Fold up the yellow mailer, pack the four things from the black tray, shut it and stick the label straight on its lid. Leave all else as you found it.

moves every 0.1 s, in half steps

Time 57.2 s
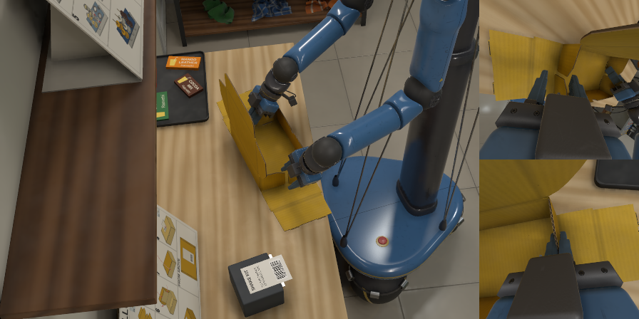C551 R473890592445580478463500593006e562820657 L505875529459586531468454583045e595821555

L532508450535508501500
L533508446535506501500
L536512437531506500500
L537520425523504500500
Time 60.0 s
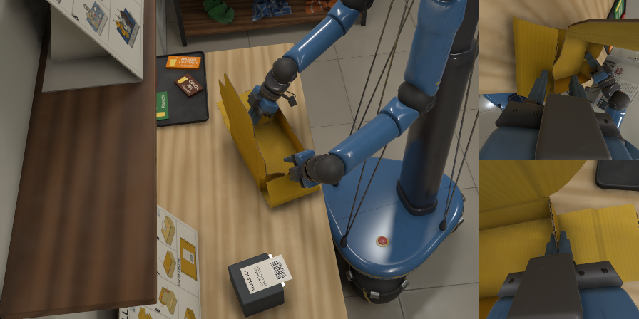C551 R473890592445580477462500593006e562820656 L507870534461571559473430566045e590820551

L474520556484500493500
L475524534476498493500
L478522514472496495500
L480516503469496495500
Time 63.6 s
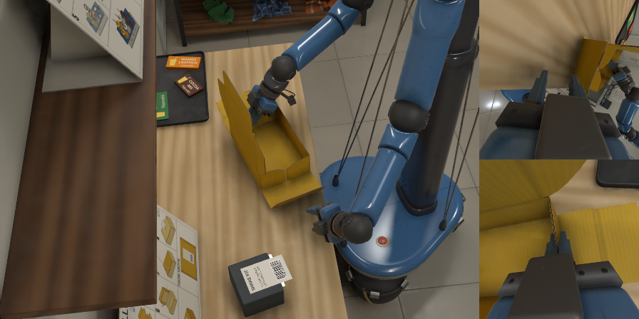C551 R473890592447580472462507592006e563820657 L520886501460569560474429565045e581815530

R497512506477500492500 L483518534
R499512504479500490500 L484502537499500499500
R499512504482500493500 L485500533
L489500517
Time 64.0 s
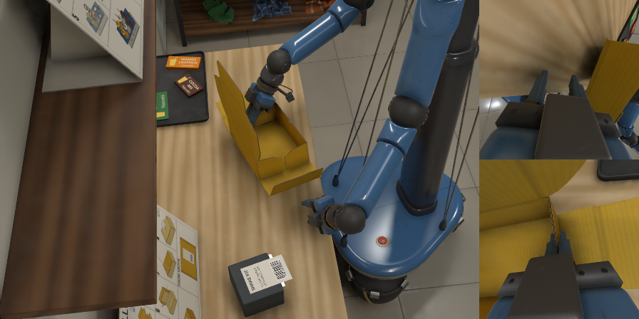C551 R473890593451578461463522590006e564821658 L517887508460570559473429566045e582817535

hold
hold
L499502499
R500512500497500500500 L497502503
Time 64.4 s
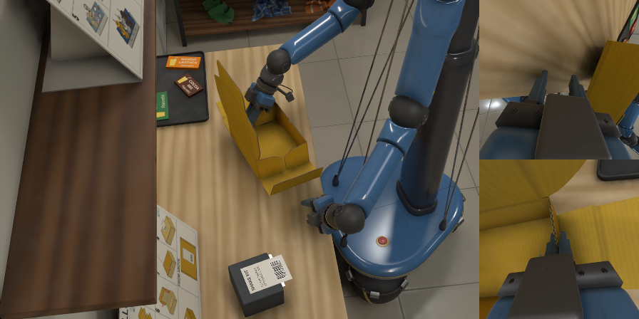C551 R473890593451578461463522590006e564821659 L517887508460570559473429565045e582817535

L489500520
L482500538
L479502547
R500512500500500500500 L479500544
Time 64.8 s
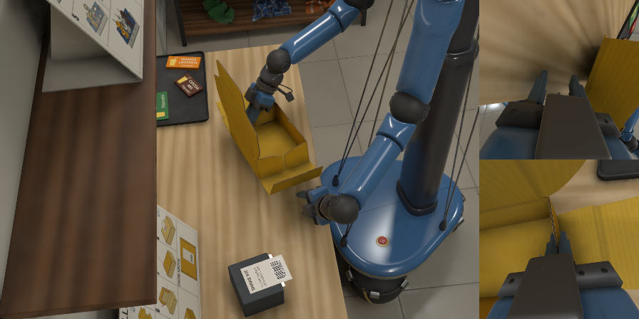C551 R473890593451578461463522590006e564821659 L514887517460570559473430566045e583818540

R500512500506500503500 L483500534
R501512499514500505500 L488500524
R501512499517500508500 L490502519
R501514499520500508500 L492502517
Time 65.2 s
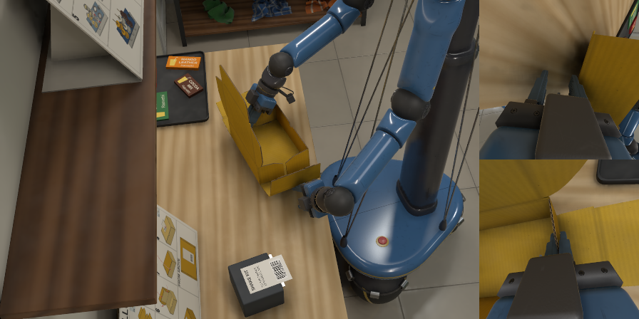C551 R473890592448580469462511592006e564821658 L512887522460570559473430566044e585819543

R501514499520502508500 L493502516
R500514500517502508500 L492498517
R499514501513502507500 L485484530
L481472543
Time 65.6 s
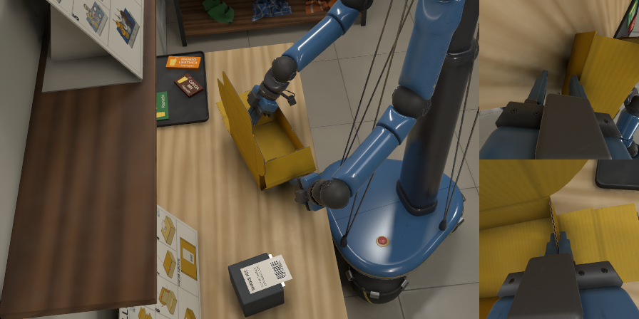C551 R473890592445580476462502592006e562820657 L509884527460570559473430566044e586819546

L478466548
L477464550
L478462546497500497500
L479464544493500496500
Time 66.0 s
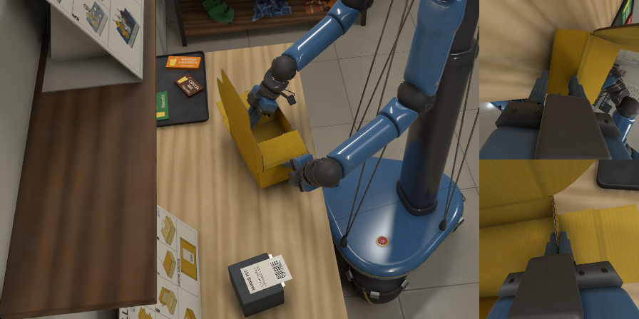C551 R473890592446580474461503592008e563820657 L505876536461573556472432568043e590820551

L478480546484500493500
L475496543476500493500
L472510534470498493500
L472520526467496493500
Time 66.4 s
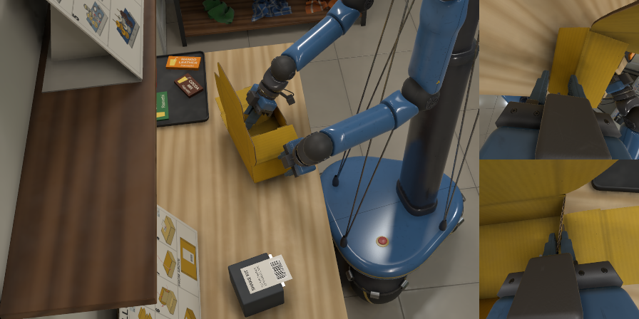C551 R472890594444580477463501593012e562820657 L503874540465585539468450580041e592820554

L472522523467494496500
L473522522467492499500
L473524522467492502500
L473528522468492505500
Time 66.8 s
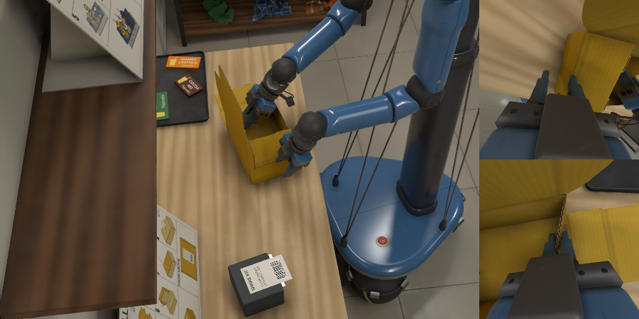C551 R471890595442580483468497595013e562820656 L501877540467594513464475590040e596821556

L472530520469494509500
L473538519469494512500
R494502500500500500500 L494502500500500500500
R494500500 L494504500514502494500
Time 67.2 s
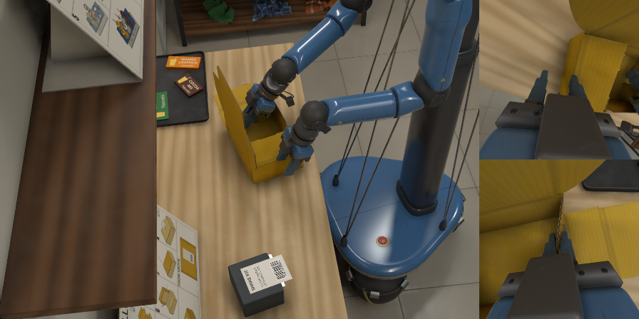C551 R470890596442580485470496595010e561820655 L501876540464593502465484592043e599821557

R496502496 L483506497504498499496
L492504503500496500500
hold
L496502504
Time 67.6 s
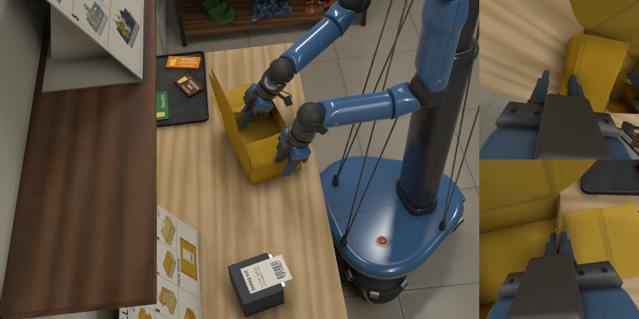C551 R469890596442580485470496595009e561820655 L500877540465594502465486593039e598821557

hold
L493502502503498503506
R504508499497496500500 L493502499507498501500
R503510506494494500500 L494500494514500500500
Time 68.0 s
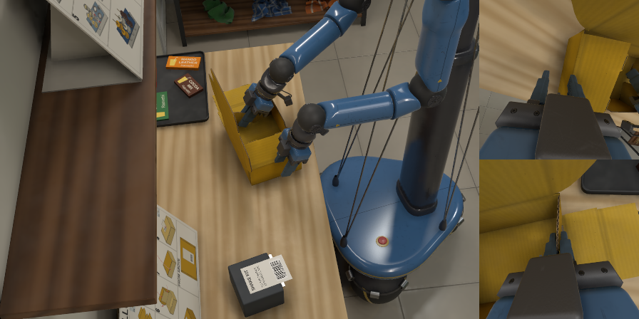C551 R469890596442580484470497595009e561820655 L500877539465593505466482592043e598821557

R500512508494492500500 L497500494524500501500
R500516511493490502500 L499498496530500501500
R500520511 L497496494533498501500
R502524510496496501500 L496496496534500502500
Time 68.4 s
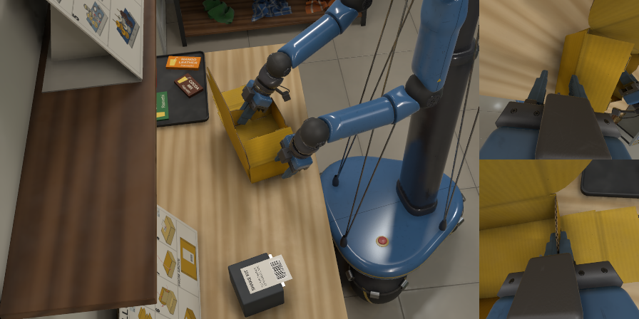C551 R468889598444580477464501593007e562820657 L500876539463589526468462587044e595820556

R502524507 L496496499533500504500
R503524506501500501500 L494496500533500504500
L494498503533502504500
L494498503531504505500
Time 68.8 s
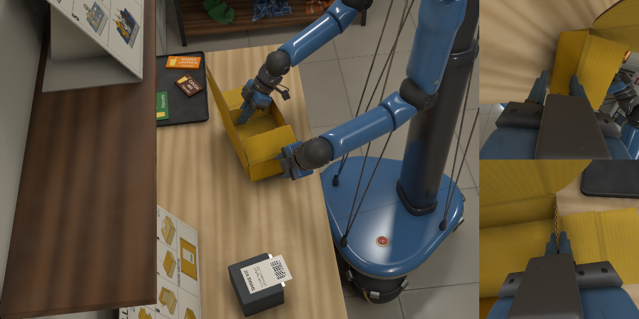C551 R468889598444579477464502593007e562820657 L500875540461579547471441575045e591820553

L496498501521502504500
hold
R504524501
L497502500501500499500
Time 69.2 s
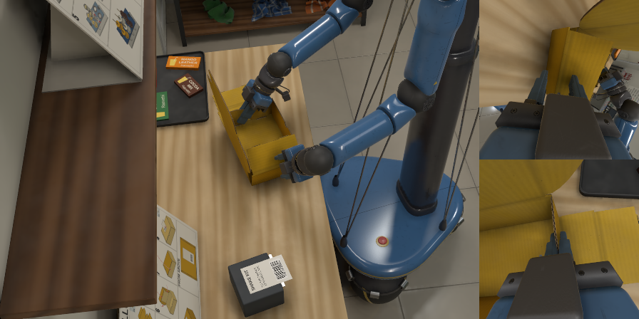C551 R468889598443579478465501594006e562820657 L500875540460575552472435571045e590820552

hold
L496502499
L494502500
R504524501500498497500 L486502517503502500500
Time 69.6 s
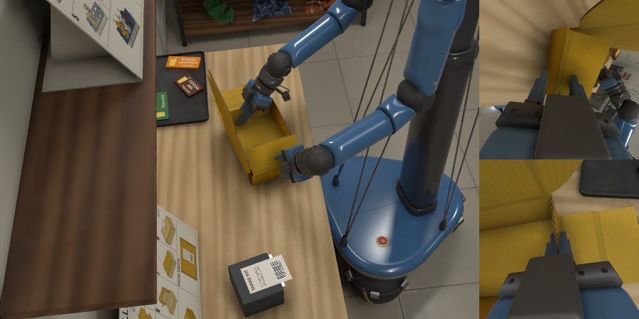C551 R468889598443579478465501594006e562820657 L500875540460575553472435571045e589820552

R506524503500498494500 L475504537506504497500
R507526501501498493500 L471506541493502493500
R509526503503498489500 L469508534477498492500
R509526503503498489500 L478508520467496493500
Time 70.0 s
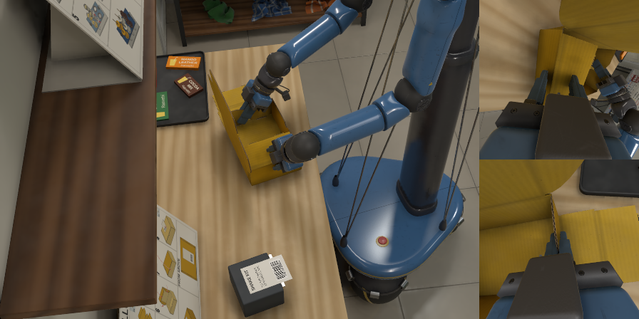C551 R469890598445581479465501594007e562820657 L494876548464582545470444577045e588820552

R509526503501498490500 L483508506466496495500
L483508503467496496500
R506524503 L482508502469496498500
L482514502469496500500
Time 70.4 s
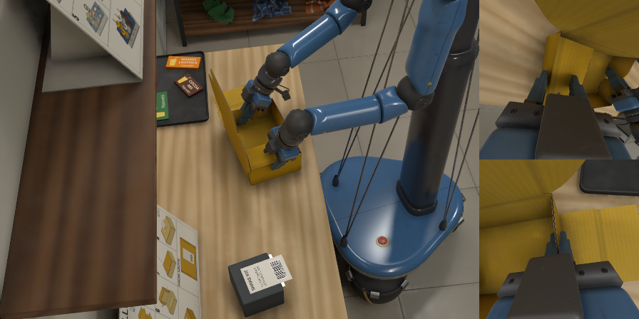C551 R469890598446582479465501594007e561820656 L492877548466592521466467588045e589820554

L483518503468496505500
L486524503468496508500
L487530502470496510500
L486536500472498515500
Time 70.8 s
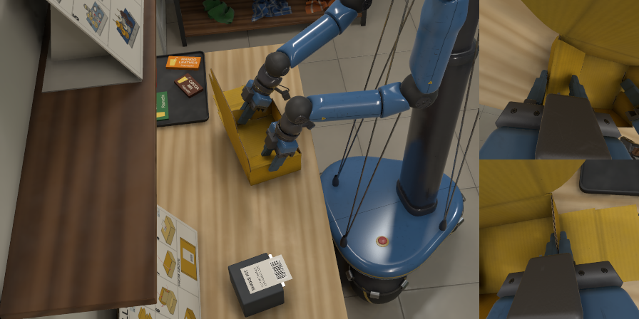C551 R469890598446582480465500594007e561820656 L491881548460592496464488593046e592820556

L486542500473498516500
L490532502483498512500
L493522504
hold
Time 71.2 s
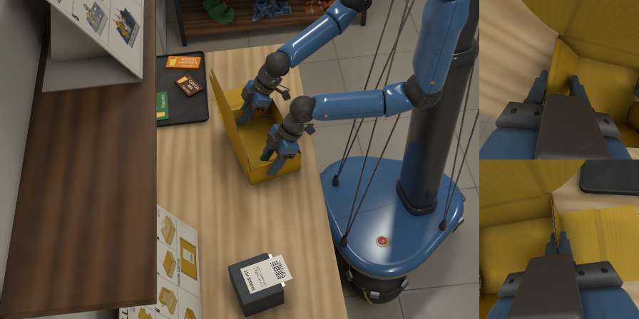C551 R469890598446582480465500594007e561820656 L490885547454588486464496593046e595821556

hold
L497514494494500503490
R504520501 L498518487487502507490
R504514501 L500518480485502507490
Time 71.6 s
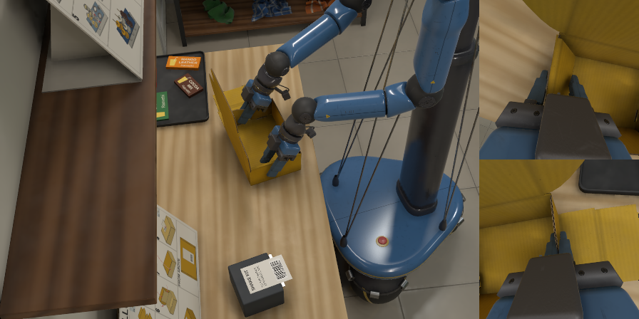C551 R469890599447582480465501594006e561820657 L489887546451585481465501594045e596821556

R504506501 L503516477485502507460
R506504500 L501508484490500504500
L503504491497500500463
L503504494499500499500
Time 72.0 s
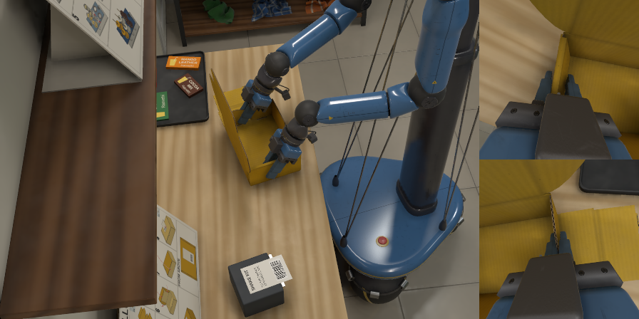C551 R469890599447582480465500594006e562820657 L489887544447582479467503594025e598821556

R500500500500500500500 L500500500500500500500
hold
hold
hold
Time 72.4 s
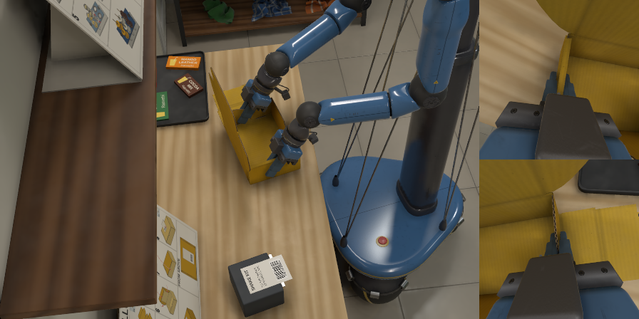C551 R469890599447582481465500594007e562820657 L490887544447582480467502594013e599821556

hold
L501502496491498494508
L504500493487498493500
L506502491489496492500
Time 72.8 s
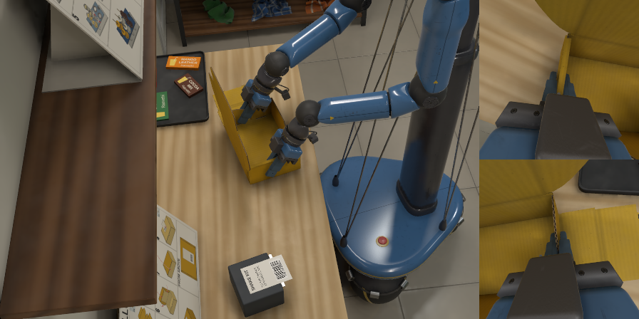C551 R469890599447582480465500594007e562820657 L490887543447582478467504594013e598821556

L503506494
L504514496
L501518499496498496508
L501522501
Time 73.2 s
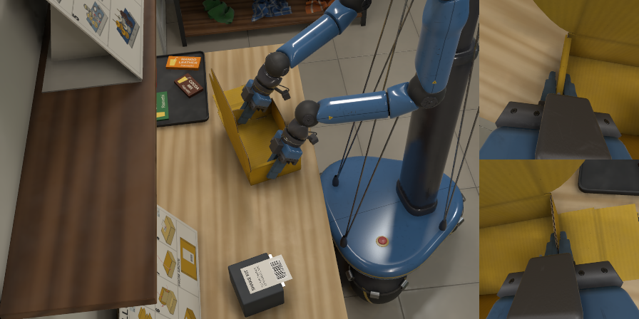C551 R469890599447582481465500594006e562820657 L490888543449582475466508594016e598821556

L501530501497500497508
L504536501
L504534501
L503534500
